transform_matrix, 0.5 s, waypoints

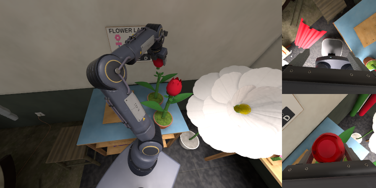R 254 -618 475, -1 -50 -87, -100 2 0, 76. L 432 109 537, 0 0 -100, 0 -100 0, 110. Base. Head -55 48. Camera 17 -65 806, 38 -55 -75, -82 -57 0
right matrix: -0.021 -1.000 -0.006 0.254 -0.868 0.021 -0.496 -0.618 0.496 -0.005 -0.868 0.475; gripper: 0.076
left matrix: 1.000 0.000 -0.002 0.432 0.000 -1.000 0.001 0.109 -0.002 -0.001 -1.000 0.537; gripper: 0.110
base: 0.000 0.000 0.000
head: -0.962 0.843

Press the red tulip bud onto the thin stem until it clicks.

right matrix: -0.043 -0.999 -0.020 0.235 -0.867 0.047 -0.495 -0.622 0.496 -0.004 -0.868 0.476; gripper: 0.068
left matrix: 1.000 0.000 0.000 0.432 0.000 -1.000 0.001 0.109 0.000 -0.001 -1.000 0.537
